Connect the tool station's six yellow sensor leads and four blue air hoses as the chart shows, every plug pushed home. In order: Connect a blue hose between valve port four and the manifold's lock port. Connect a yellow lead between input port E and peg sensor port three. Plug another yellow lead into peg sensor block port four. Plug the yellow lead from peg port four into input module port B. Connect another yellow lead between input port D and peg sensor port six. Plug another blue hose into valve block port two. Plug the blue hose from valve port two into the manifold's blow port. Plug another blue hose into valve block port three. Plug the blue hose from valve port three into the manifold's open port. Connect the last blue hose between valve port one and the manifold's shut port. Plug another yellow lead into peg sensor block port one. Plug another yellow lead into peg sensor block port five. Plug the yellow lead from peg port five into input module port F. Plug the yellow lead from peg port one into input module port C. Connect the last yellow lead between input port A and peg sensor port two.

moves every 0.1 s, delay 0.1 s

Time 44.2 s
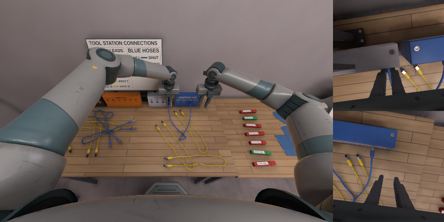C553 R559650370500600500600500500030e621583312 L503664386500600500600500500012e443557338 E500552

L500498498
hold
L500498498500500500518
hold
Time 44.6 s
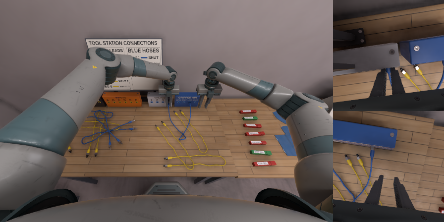C553 R559649370500600500600500500030e621583312 L503664386500600500600500500027e443557338 E500552

hold
hold
L498493493
R498499500500499500500 L497483484500499500500
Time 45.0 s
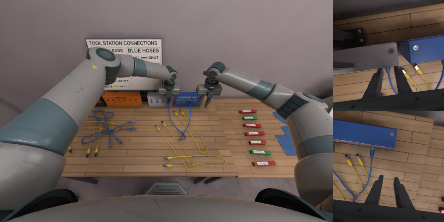C553 R559649370500600500600500500030e621583313 L503664385500600500600500500030e443556338 E500552

R492501502500496500500 L487473474500496500500
R481503505500490500500 L471466466500490500500
R469507509500483500500 L451468468499482500500e447460495
R458510513500477500500 L434476475499475500500e441466492
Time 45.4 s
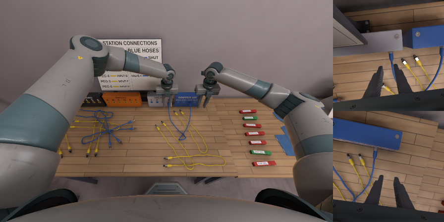C553 R554651372500600500600500510030e617584315 L495654376500600501600500510030e430545338 E500552

R452512516500474500500 L424485482499472500500e432483488
R449512517500472500500 L420491487499470500500e427495484
R454511516501474500500 L427493489499473500500e433499482
R462508513501479500500 L440494491499477500500e450497484
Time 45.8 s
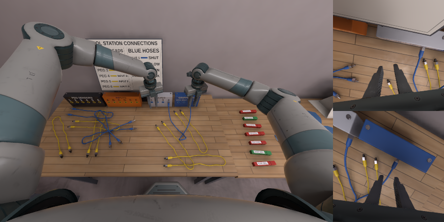C553 R539655378500600499592500540030e604586323 L471650371500600501591500541030e408539333 E500552

R474506508501486500500 L458495493499484500500
R486503504501492500500 L478496496
R495501501
hold
